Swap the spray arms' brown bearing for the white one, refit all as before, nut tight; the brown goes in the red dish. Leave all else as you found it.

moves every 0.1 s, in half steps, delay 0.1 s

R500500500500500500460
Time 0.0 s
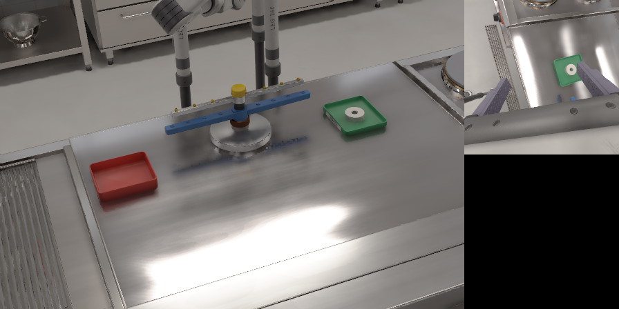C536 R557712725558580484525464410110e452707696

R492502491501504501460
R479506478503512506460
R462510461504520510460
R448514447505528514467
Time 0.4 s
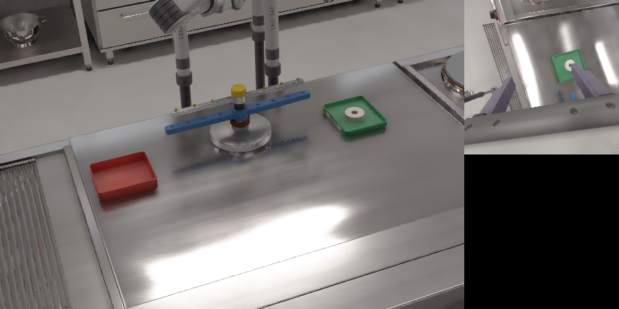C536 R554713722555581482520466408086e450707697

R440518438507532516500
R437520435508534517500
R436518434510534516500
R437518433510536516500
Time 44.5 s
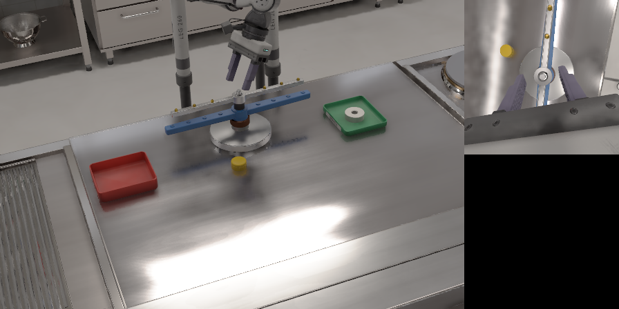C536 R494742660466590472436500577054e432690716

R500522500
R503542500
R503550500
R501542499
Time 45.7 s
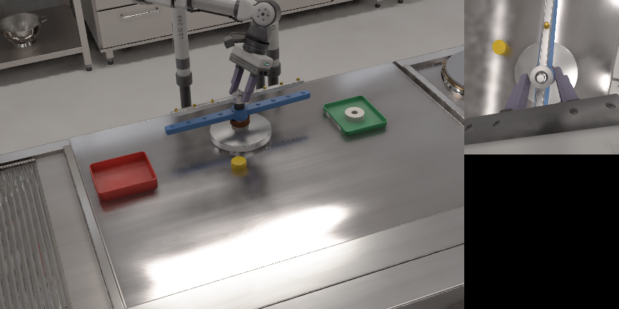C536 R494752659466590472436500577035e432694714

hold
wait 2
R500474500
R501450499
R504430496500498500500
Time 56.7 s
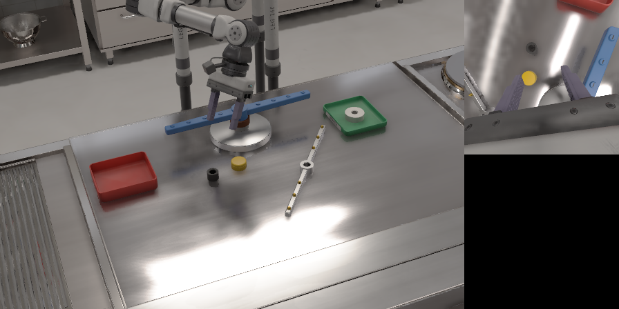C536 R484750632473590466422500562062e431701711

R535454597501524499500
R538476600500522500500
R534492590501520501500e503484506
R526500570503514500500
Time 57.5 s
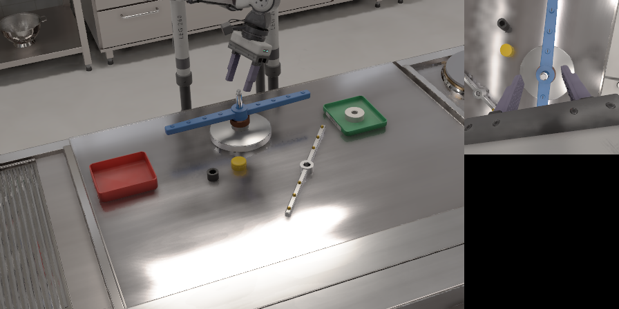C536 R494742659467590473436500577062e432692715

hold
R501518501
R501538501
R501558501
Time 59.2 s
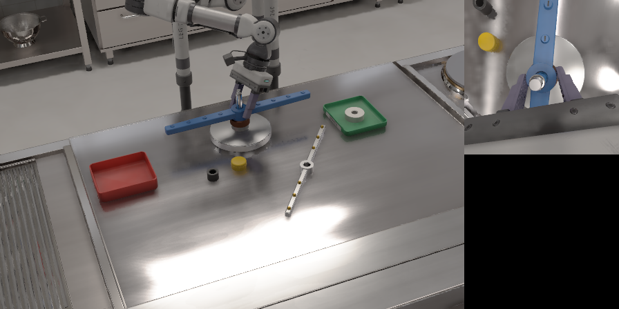C536 R494764659467591473436500577043e431701711

hold
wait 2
R500474500
R500446500
R500420500
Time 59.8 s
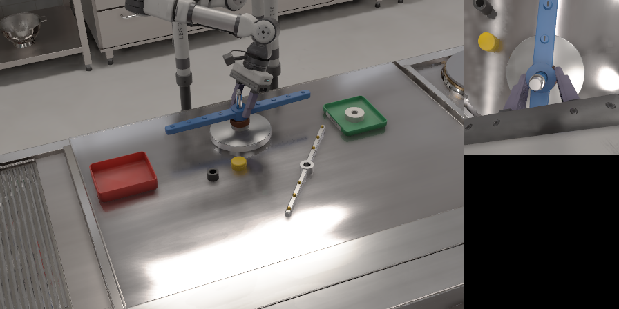C536 R494763659467591473436500577042e431700711

R500406500
R503402497
R507412490499498501500e513468507
R519440471499488501500
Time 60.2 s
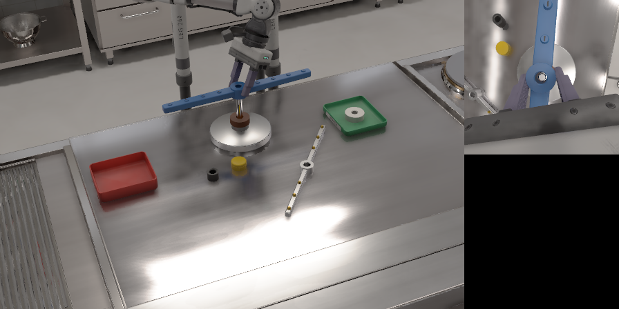C536 R494744659467591473436500577042e432692715

R533474448500478500500
R549508427500472500500
R558534416500466500500
R555562419500462500500
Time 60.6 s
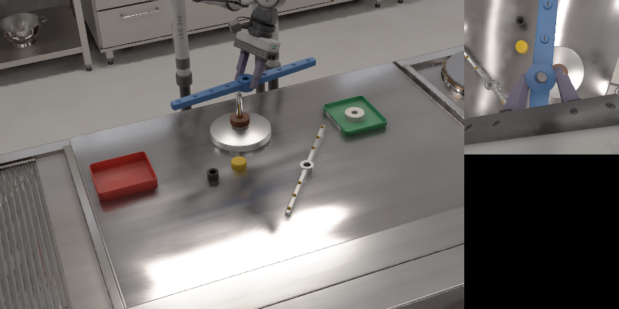C536 R501737650471591469427500568042e438691710

R549582427499462499500
R542594437499462499500
R539598443499462499500
R535602452500462500500
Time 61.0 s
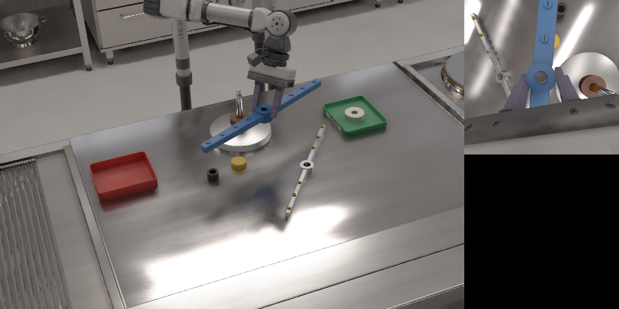C536 R511753634480591463411500546042e445701702

R526602464500466500500
R516588479499476499500
R506568492499486499500
R500544500
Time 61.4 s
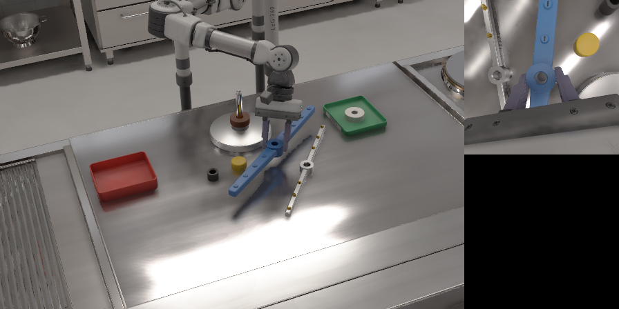C536 R517773626489591459403500524042e446713698

R501524501
R500510500
hold
R500506500
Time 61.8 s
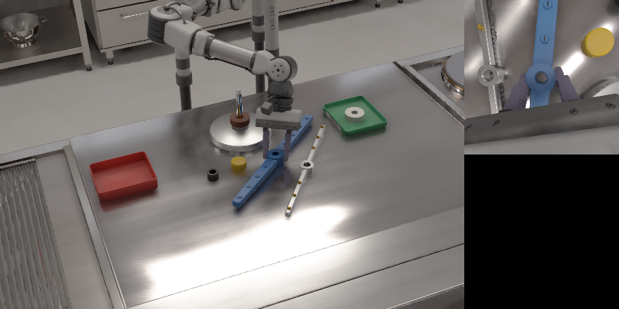C536 R517778626490590458402500522042e446716697

hold
R500506500500500500516
hold
hold
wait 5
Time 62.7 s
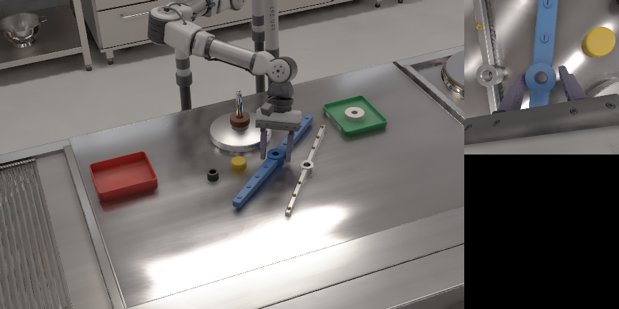C536 R517779626490590458402500522058e446716697

R500496503
R500478503
R497458503500500500514
R491438511
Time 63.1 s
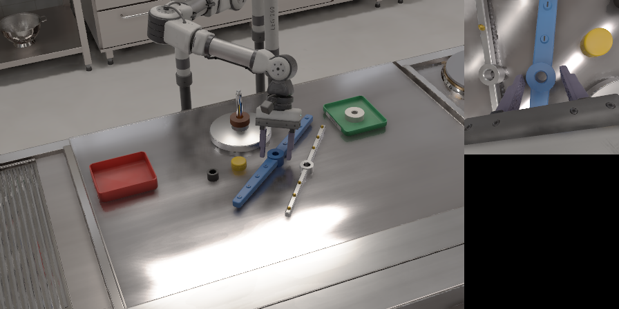C536 R517776626491590458402500522065e446715697

R484426524499500501500
R477416536497500500500
R470412543497500500500
R467414546
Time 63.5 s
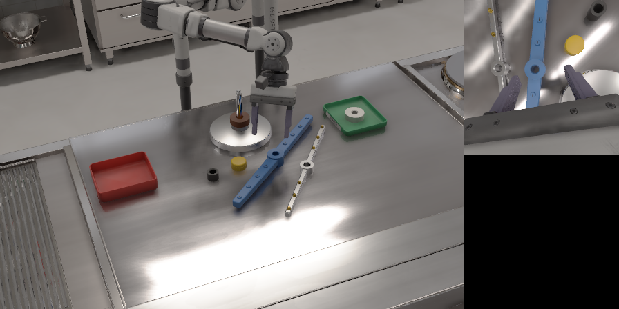C536 R513761632491590457402500522072e442707701

R464418552499500501500
R459432562499500501500
R452446571499500501500
R448470576497502500500e441490560
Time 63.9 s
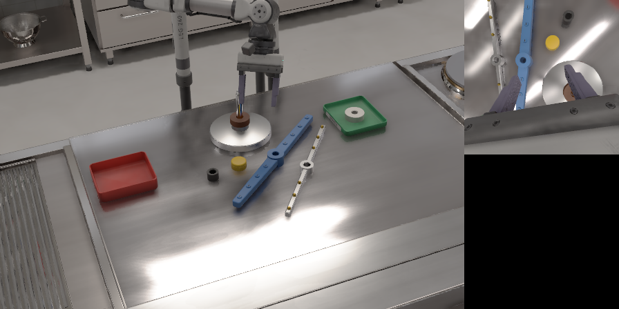C536 R505745643490589455402500521072e433698711

R449488574
R461500560499500501500
R471502542
R486502522
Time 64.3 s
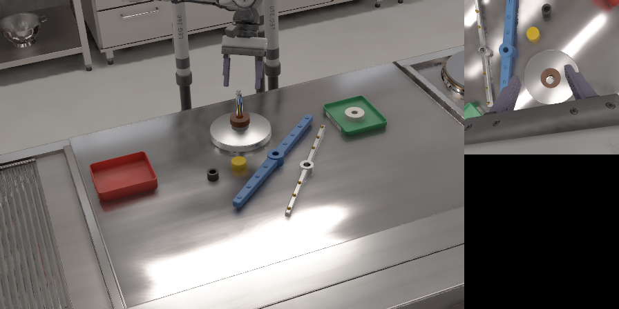C536 R496742657489588453402500522072e422696723

R496502507
hold
hold
R500522500
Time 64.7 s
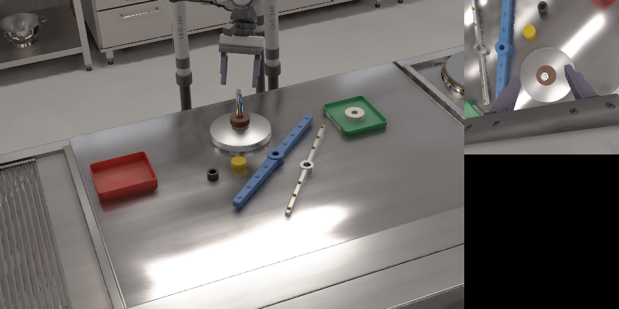C536 R495742659489588454402499522072e420697726

R499548499
R499570499
R500582500
R500582503
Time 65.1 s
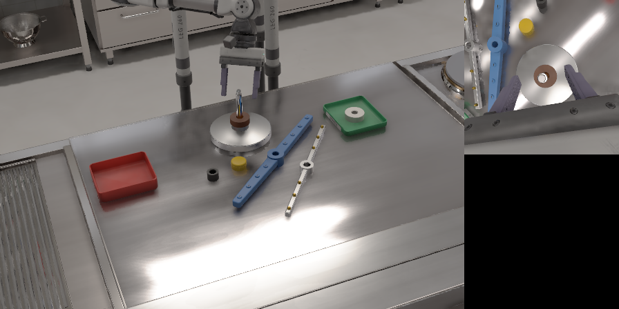C536 R494753659489588454402499522072e419700724

R501578501
R500562500
R500544500
R500522503
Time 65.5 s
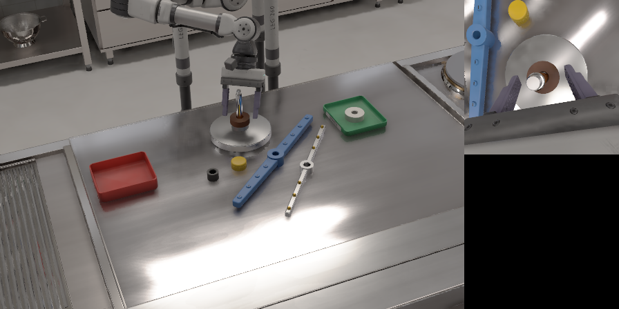C536 R494768659489588454402499522072e419707722

hold
R500500500
R499500499500500500468
hold
hold
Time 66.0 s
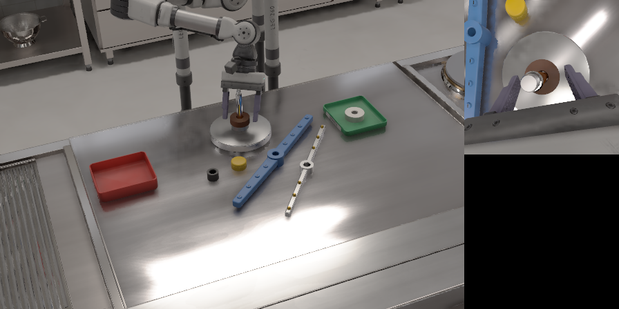C536 R494769659489588454402499522072e418708722

hold
hold
hold
hold
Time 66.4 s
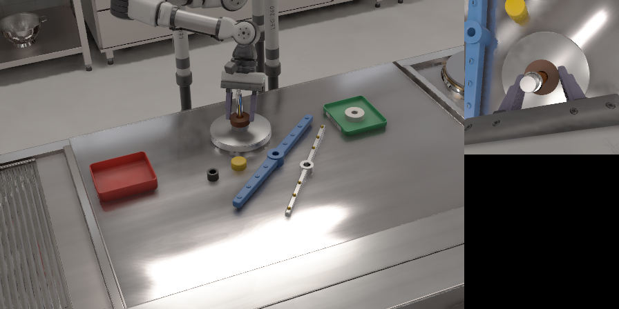C536 R494769659489588454402499522053e418708722

hold
R501474499
R501446499
R500420500
R500408500499500499500
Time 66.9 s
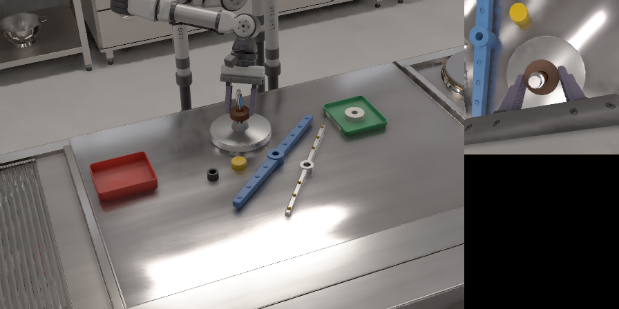C536 R494762659489588454402499522053e419706723

R501400499
R497402497
R487420490
R472444480
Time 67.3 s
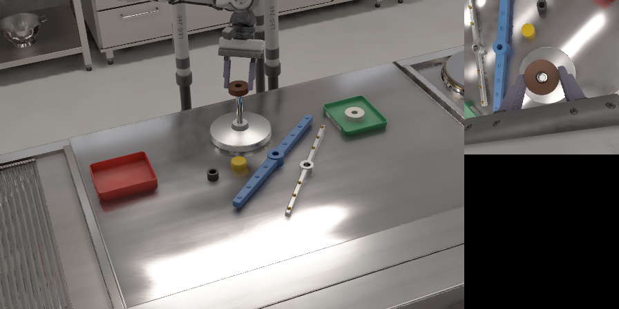C536 R494742659490588454402500522053e419697726

R445474464
R423498449
R409518441
R406526438
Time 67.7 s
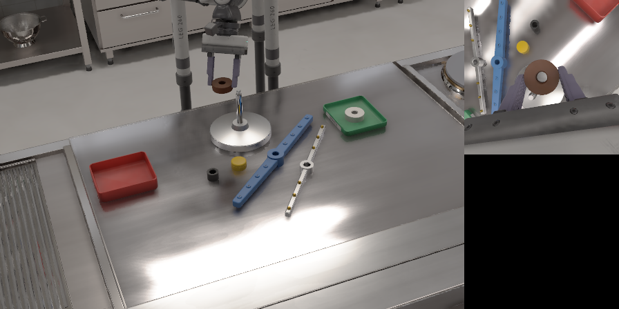C536 R482738650490588454402500522053e416697730

R405532439
R406538441500500500500
R408542442
R409542441
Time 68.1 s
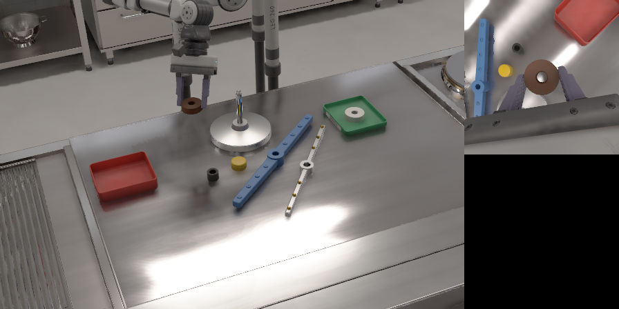C536 R462745638490588454402500522053e412705734

R409540441
R409540441
R409542441
R410540439
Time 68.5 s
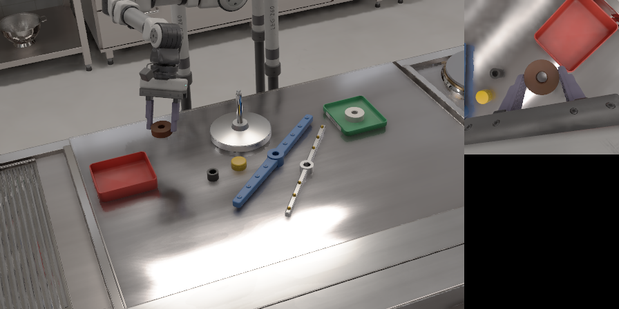C536 R442754625490588454402500522053e410712733

R412540441
R417536444
R434530455
R455520468
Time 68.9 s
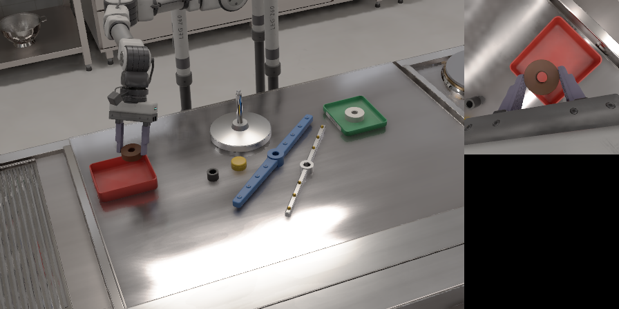C536 R424762613490588454402500522053e411719729

R478508483
hold
hold
hold
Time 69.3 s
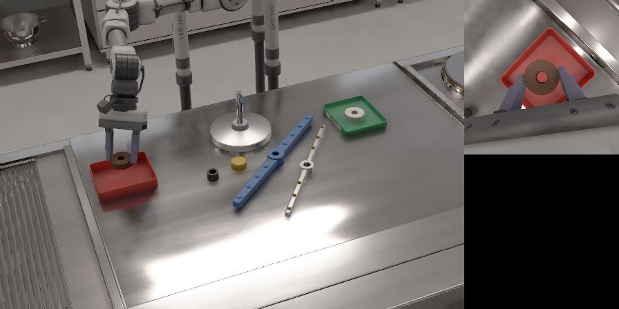C536 R420764610489588454402500522053e413721726

R501516501
R501534501
R500552500
R500556500
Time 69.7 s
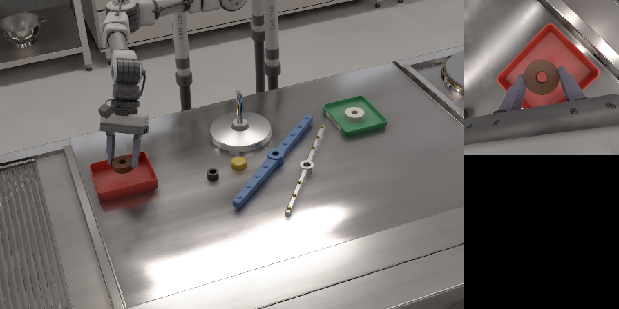C536 R420769611490588454402500522053e413722727

R500548500
R500534500
R500522500
R500514500
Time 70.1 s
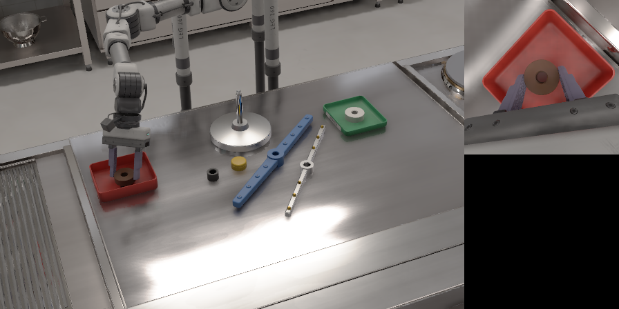C536 R420778610489588454402500522053e412727727

R500508500
hold
hold
R500504500
R500504500501500499515
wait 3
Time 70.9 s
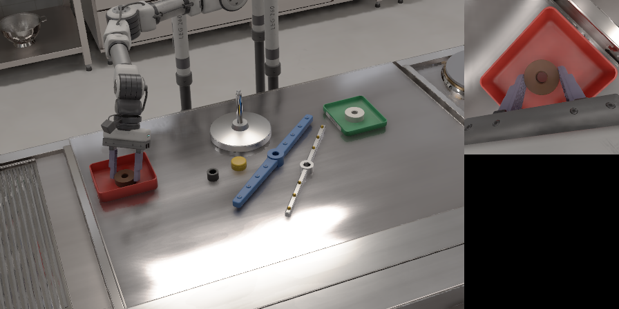C536 R420778610489588454402500522053e412728727

hold
hold
R500494500
R500476500
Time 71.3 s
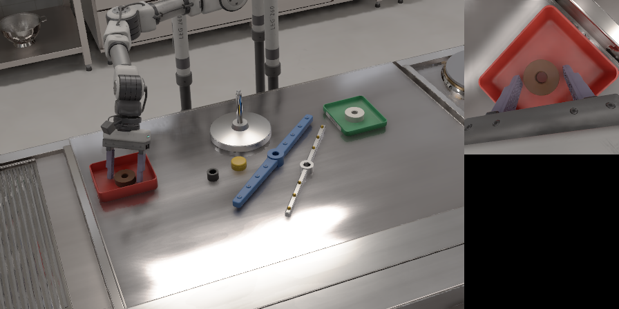C536 R420779610490588454402500522068e412728727

R500452500
R500430500500498500500
R501416499500494500500
R507412502500492500500
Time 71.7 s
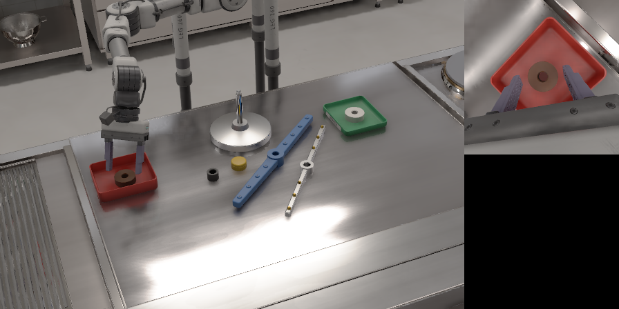C536 R420770610490588454402500522068e413724727

R514414506500492500506e503466503
R534432515500492500500
R558456522500492500500
R582478532500492500500
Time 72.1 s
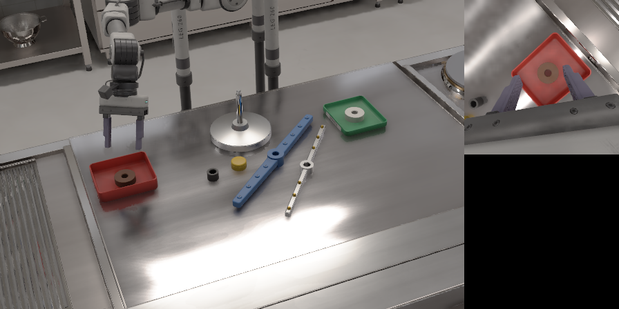C536 R423753612493588453401500516068e413716727

R596494538500492500500
R604500541500492500500
R604502541501490499500
R604500541501490499500
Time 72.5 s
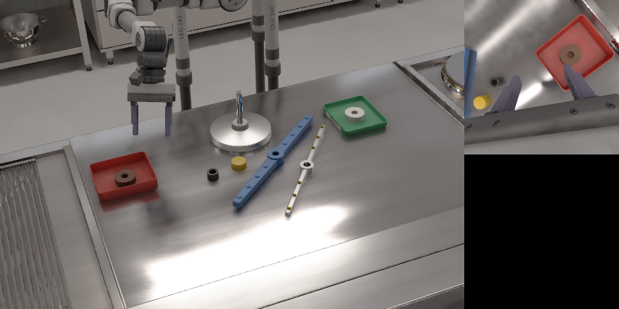C536 R442750619495588453401500510074e412713730

R604502541501490499500
R605500543501490499500
R605500543501490501500
R605500540501490501500
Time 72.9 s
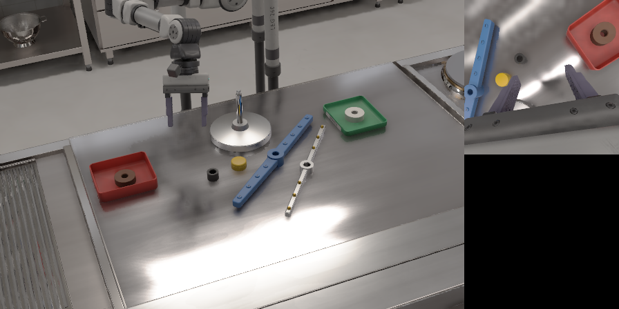C536 R464750628499588453400500503074e413711729

R605502540501490499500
R604500541501490499500
R604500541500490500500
R604500541500490500500e535492461
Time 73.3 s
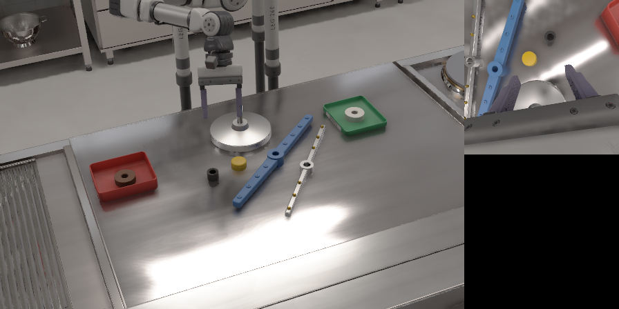C536 R486751637502589454400500496074e418708723

R604500541501490499500e537496458
R604500541501490499500
R605500543500490500500
R604500541500492500500
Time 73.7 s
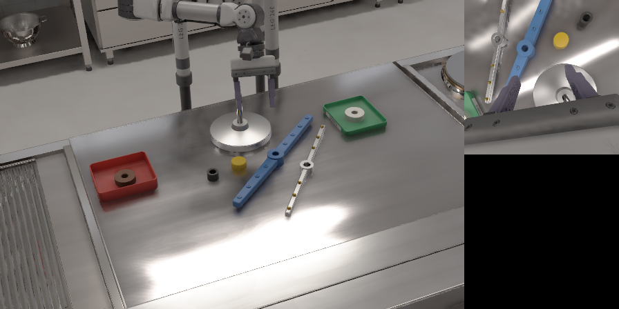C536 R508750645505589454401500489074e426706715

R604500541500492500500
R604500541500490500500
R605500543500490500500
R604500541501490499500
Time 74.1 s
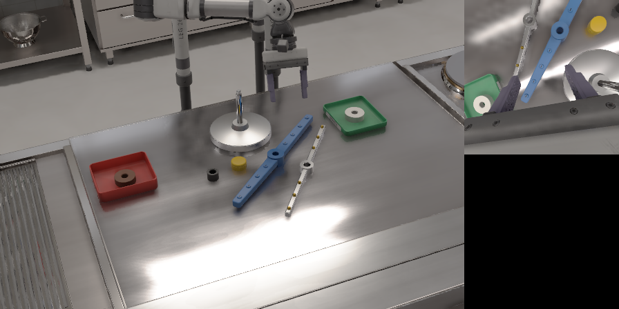C536 R530751654508589454402500483074e439703705

R604500541501490499500
R604500541500490500500
R605500540500490500500
R603506540500490500500
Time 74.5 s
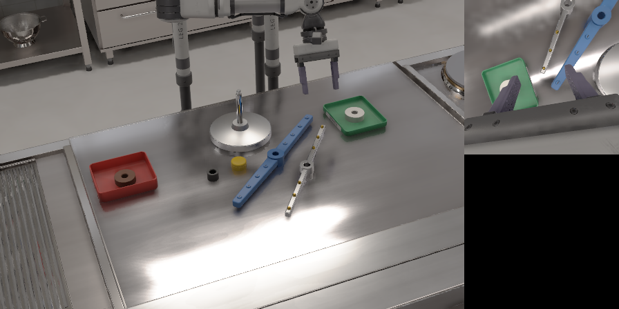C536 R552751663511589455403500476074e456700697

R594516537500490500500
R573538529500492500500
R549558519501492499500
R524562510501494499500
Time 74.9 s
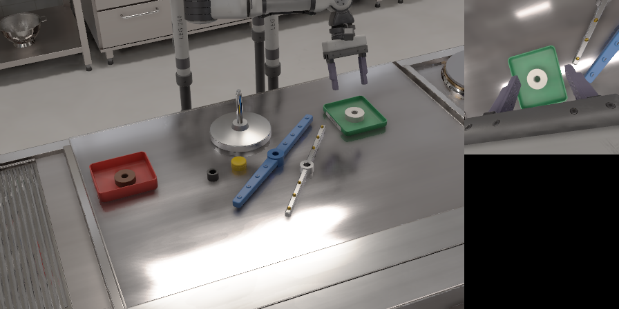C536 R571754671513589456405499470074e473700691

R507550504500496500500
R501526501
R500508500
hold
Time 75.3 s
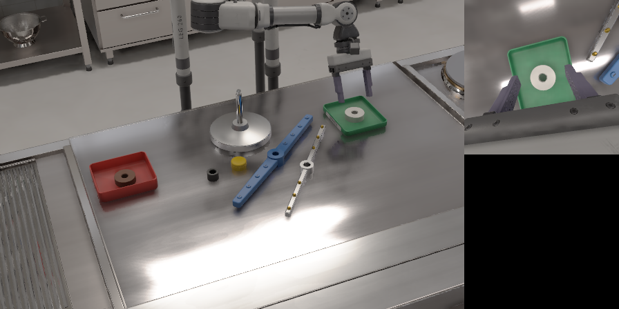C536 R574764672515589457406499467074e476705690

hold
hold
R501516504
R503534506
R503550506501498499500
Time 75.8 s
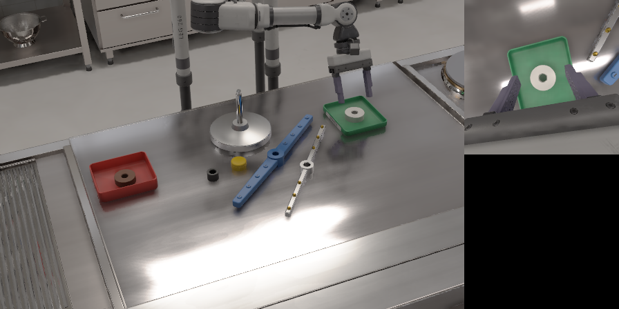C536 R574765672515589457406500467074e476706689

R503554503
R500548503
R499534501
R500518500
